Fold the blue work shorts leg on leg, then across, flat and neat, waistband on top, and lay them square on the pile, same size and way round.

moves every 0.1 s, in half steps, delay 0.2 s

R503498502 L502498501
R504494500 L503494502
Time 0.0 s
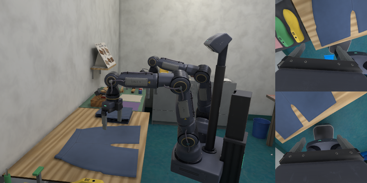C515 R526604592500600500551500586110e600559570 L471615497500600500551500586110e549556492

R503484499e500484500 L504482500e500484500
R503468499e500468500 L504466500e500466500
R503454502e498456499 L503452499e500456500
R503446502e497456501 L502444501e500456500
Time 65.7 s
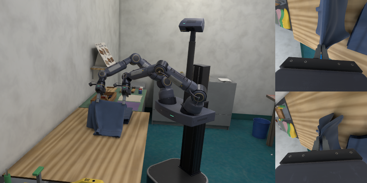C515 R427636644493579439508562578008e495556708 L477636639493579439508561578003e545562635

B461450500
B465455499
B471463500
B478472500
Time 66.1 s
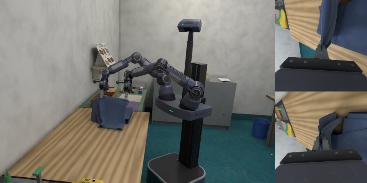C515 R429636671493579439508562578008e498557734 L480636666493579439508562578003e548562662

B485481500
B492491500
hold
hold
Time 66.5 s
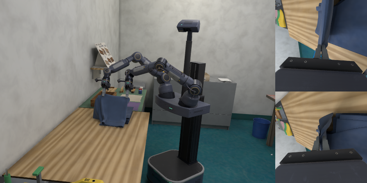C515 R431636685493579439508562578008e500557750 L481636679493579439508562578003e549562678

hold
hold
R503496502 L503498502
hold
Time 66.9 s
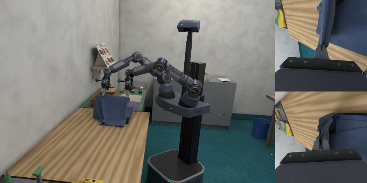C515 R431636684493579439508562578008e500557751 L481636679493579439508561578003e550562678

hold
hold
R506496506 L506496506
R509496512500498500500 L510494515500498500500
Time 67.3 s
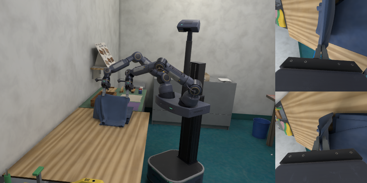C515 R431636684493579439508562578008e500557751 L481636679493579439508562578003e550562679

R510494518 L513492522
R510492518500498500500 L513492522500498500500
R511492521500498500500 L513494524500498500500
R513496522500498500500 L512496526500496500500
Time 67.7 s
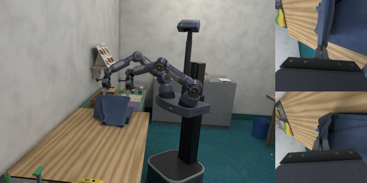C515 R432635687494579439508562578008e501556752 L483635682494579439508561578003e550562680

R512496526500498500500 L513496529
R512496526 L512496531
R511498528500498500500 L511498532500498500500
R510500529500496500500 L512500535
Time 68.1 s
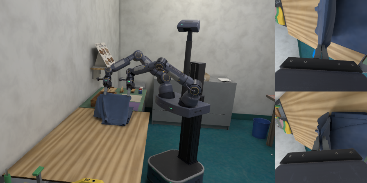C515 R434635692495579439507562578008e502554756 L485635688495579439506562579003e550562683

R508502533502496501500 L511502537500498500500
R510504534 L511504537500498500500
R509506536 L510508538500498500500
R509508536503498499500 L511510537500498500500
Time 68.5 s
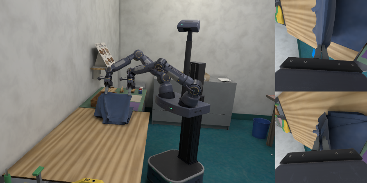C515 R435635698496579439505561579008e503553759 L486635695496579439505562579003e550564688

R507510535 L509512536
R508514530503500499500 L507514532
R508518530 L506518529
R507522532504500500500 L508522530
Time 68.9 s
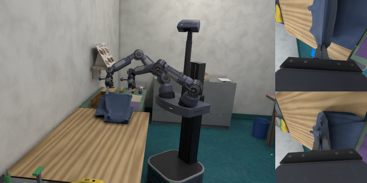C515 R437638705497580440504560580008e503552763 L487638702497579438505562579003e550567693

R506526529 L506526529
R505528526 L507528527
R506528525503500499500 L506528525
R504526524 L507526523
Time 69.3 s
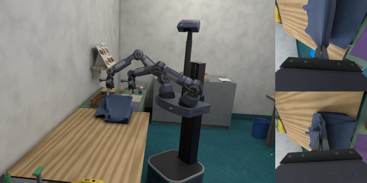C515 R437643712497581442504559581008e503553765 L488643709497579438504562579003e549572698

R506526522504500500500 L506528522
R505526519 L505526519
R506524517 L506524517
R504526516502500501500 L506524517
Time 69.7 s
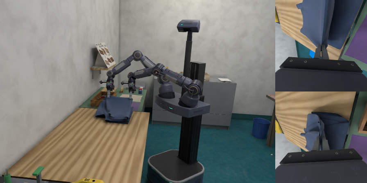C515 R438649716497582443504557582008e502555767 L488649714497579438505562579003e548577702

R503522514 L505524515
R504522512503500499500 L504522512
R504520512 L504520509
R504518509 L504518509
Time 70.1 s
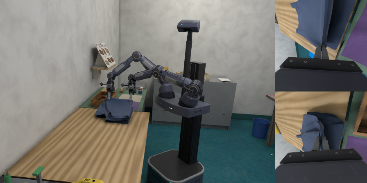C515 R438655720497583444504556583008e500557768 L489655717497579438505562579003e548581706

R504516509502500501500 L505518508
R503514507 L505514508
R502508504502500501500 L504508505
hold
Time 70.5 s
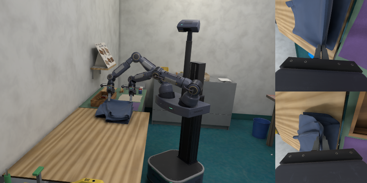C515 R438659722497583445504555583008e499559769 L489659719497579438505562579003e548585707

hold
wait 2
R504500505 L502500504
R504502509500502500500 L505504508497500501500
R504506512 L505508510
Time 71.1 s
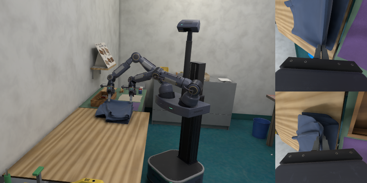C515 R438660722497584445504555584008e499560769 L489660719497579438505562579003e548586708

R505508515497502501500 L504508512496500500500
R506512513 L505510510496502500500
R504512512 L505512510
R504514509498500499500 L504514509497502501500
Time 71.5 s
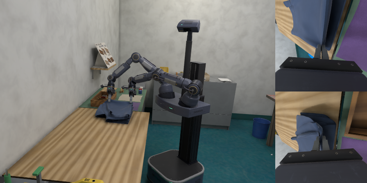C515 R439661724496583445505555583008e499560770 L489661721497578437505563577003e548590711

R502514508 L503516507496500502500
R503516507497502501500 L504516505495500501500
R503514507 L505514503
R504512505 L505514503
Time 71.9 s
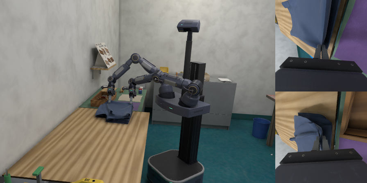C515 R439664727497583444505556582008e497562772 L489665723495576435505565576003e549594714

R502510501 L504512500500502500500
R503506499 L503508499
L503502499500500500500
hold
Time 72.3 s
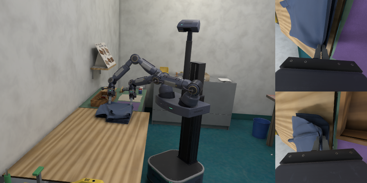C515 R439667728496582443506557582008e497564773 L490667724495574433505567574004e549598715

hold
R501498498500500500510 L504500498500500500515
R502498497500500500520 L502498497500500500525
R502496497 L503496495
R502494497500500500530 L503496495502500501534
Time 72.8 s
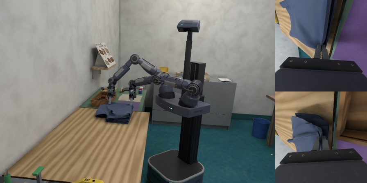C515 R439668727496582443506557582008e496565773 L490668724495574433505567574004e550598715

R503492499 L504494498
R503490499500500500523 L503492502500500500530
R503488502 L502490504
R502486504 L504488505
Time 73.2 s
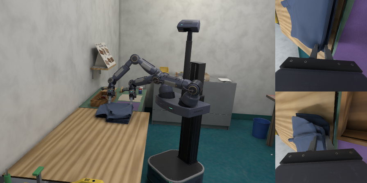C515 R439667727496582443506557582035e497564773 L490667723495574433505567574029e549597715

R505484508 L505484508
R504480512 L504482512
R504480512502500501500 L504482512504500500500
R503480511504500500500 L505484510507500500500
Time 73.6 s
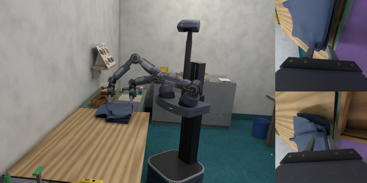C515 R439665728496582443506557582043e498563774 L490665725495574433506567574044e550597716

R503478511506500501500 L505482508509500501500
R502474513507500500500 L505482508510500499500
R505470515507500500500 L506478506512500500500
R504468512509500501500 L509476505512500500500
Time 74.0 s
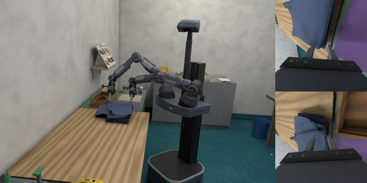C515 R439661731496583445506555583043e500560774 L490662727495577436506564576044e550594716

R506466513510500499500 L511472502514500499500e493458473
R505464510510500499500 L512470500514500499500e493458465
R505462510510500499500 L512466496514500499500
R507460509511500502500 L515464495514500499500
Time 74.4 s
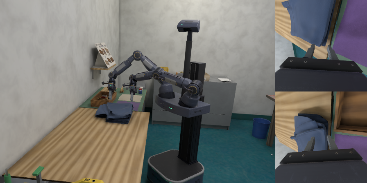C515 R440655733496587450506550586043e503555772 L491657728495582443506557582044e550586711

R508460507512500500500 L516462489516500500500
R507460504510500499500 L516462484516500500500
R507462500510500499500 L516462481514500499500
R507462500509500501500 L519462481513500498500
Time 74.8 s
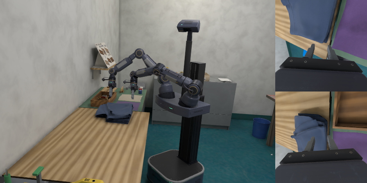C515 R441648736496590457506544590043e507549770 L493650727495588452506548587044e549575703

R507466500509500501500 L517466480513500498500
R505468499507500500500 L517468480510500499500
R507474497507500500500 L514472480510500499500
R505478496 L515476483507500500500
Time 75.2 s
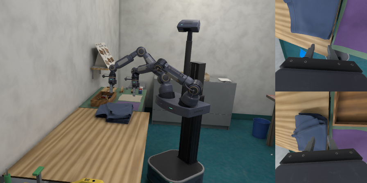C515 R441640736496593462506538592043e511545768 L496643724496592461507540592044e551565693

R505484499 L510484487
R503492499
hold
hold
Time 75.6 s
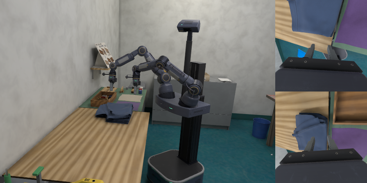C515 R442636735496594465506535594043e513543767 L498638720496594466507535594044e553559687

hold
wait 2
R504500498
hold
hold
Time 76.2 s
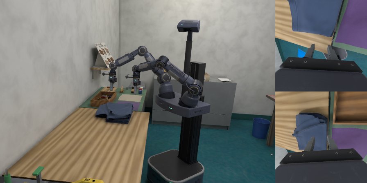C515 R442636735496594465506535594043e513543767 L498638720496594465507535593044e553559687

hold
R499498497502500501496 L494496487503514499506
R495500492504500500500 L487494476503528499500
R491502488 L479492464501534498500
R491502488504502500500 L479494464501534498500
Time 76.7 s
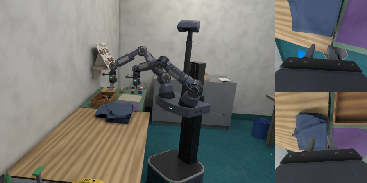C515 R442636735496594466506535594043e512543766 L498638720495594466510534593044e553559686

R490502489 L476494462501534498500
R489504487503500502500 L474494459501534498500
R488506486503500502500 L469494454501534498500
R486506485503502502500 L469496451501534498500
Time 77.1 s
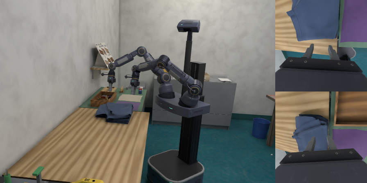C515 R439637733496595468507532595039e511545764 L493637712489594469533533589050e553557679

R486508485504502500500 L467496450501534498500e494508452
R488508486506500501500 L464498451501534498500
R487510483506500501500 L461500449501534498500
R488512486503502502500 L463502450501534498500
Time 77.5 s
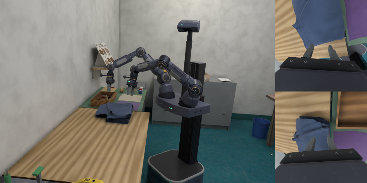C515 R436639730495596471508529595039e508547761 L486637703483595473554532578050e553557670

R488514486504502500500 L463502450501534498500
R488514486506502501500 L462504451503534499500
R489514484506500501500 L462508451503534499500
R489516487505500503500 L460508450501534498500
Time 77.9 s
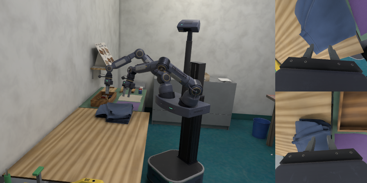C515 R433642727494597475508526596039e505550757 L477637692479595479572530563050e552559661

R491516488506502501500 L459510455501534498500
R491516488506502501500 L459512455501534498500
R494518487 L464514460501534498500
R493518489503500502500 L464512462501534498500
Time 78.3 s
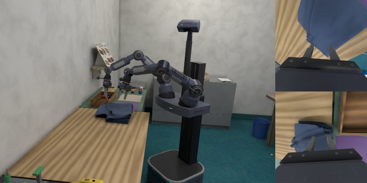C515 R430646724493597479509522597039e503553753 L469639682476596486586528544050e550565654

R493518491504502500500 L467514466501534498500
R493516491506502501500 L467514466501534498500
R496516491 L470516468501534498500
R499516490503500502500 L473516472503534499500
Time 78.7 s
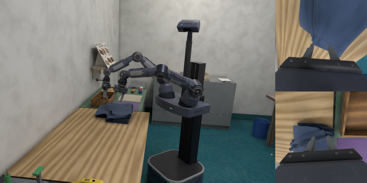C515 R428650722493598482509519598039e501556749 L461642674475597493594526522050e547572650

R499516495503500502500 L475514476502534501500
R499514495504500500500 L476512478500532500500
R498512496 L479512480500522500500
R500510496502502501500 L483510485
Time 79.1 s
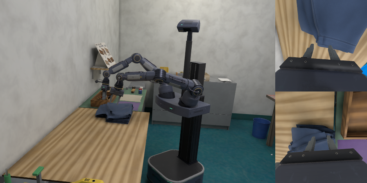C515 R427654720492599485509516598039e499559747 L454646668475597500597525499050e544580649

L492506490
R504500498502500501500
hold
R503498499
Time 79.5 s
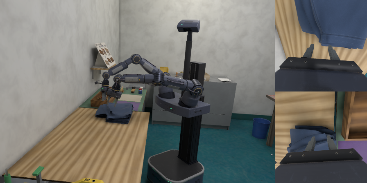C515 R426656719492599487510514598039e498560745 L450649665476597503596524489050e542587651

hold
hold
hold
R502498501
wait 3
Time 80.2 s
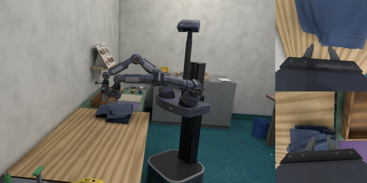C515 R426656719492599487510514599039e498560745 L450649665476597503596524490050e542586651

R504500500496500500496 L503504502500500500494
R506504501493500500500 L504510505
R506508506491500499500 L504518509
R507510504489500498500 L504522509
R506514501487500499500 L504524509
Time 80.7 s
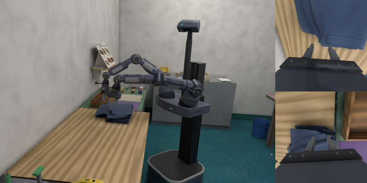C515 R426657720492598485510516598039e498560746 L450650666476597502596524490050e542587651

R506516501487498499500 L503524507
R507518500485498498500 L503526507
R507518500485498498500 L503526507
R505518499485500498500 L503526507
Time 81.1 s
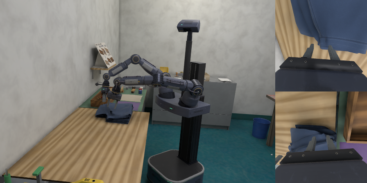C515 R427660720493597476510524596035e497562751 L450655667476597502596524489050e541589652

R504516498485500498500 L504524505
R505514496487500499500 L503522502
R503512495488500500500 L504520500
R503510495488500500500 L504516500e497520498
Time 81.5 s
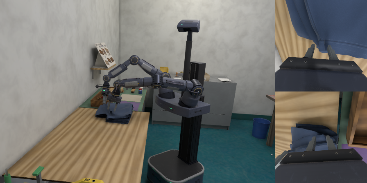C515 R428664720495594466510534593035e494565756 L450660669476597502596524490044e541592652

R504510498491500499500 L504512500
L503508499
hold
R502500501
